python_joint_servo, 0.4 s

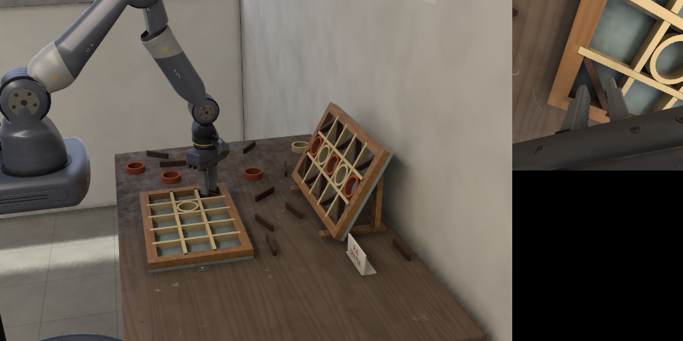R joints -4 56 96 0 28 53, 477 32 39, 1 0 -100, -75 -66 -1, 23. Torso joints 587. Base. Camera 283 -1470 755, 19 89 -41, 98 -22 -2
arm.servo_j([-0.075, 0.970, 1.680, 0.001, 0.483, 0.923])
arm.gripper.move(0.023)
torso.move(0.587)
base.move(0.000, 0.000, 0.000)

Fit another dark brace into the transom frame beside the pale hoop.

arm.servo_j([-0.252, 0.889, 1.729, 0.000, 0.519, 1.068])
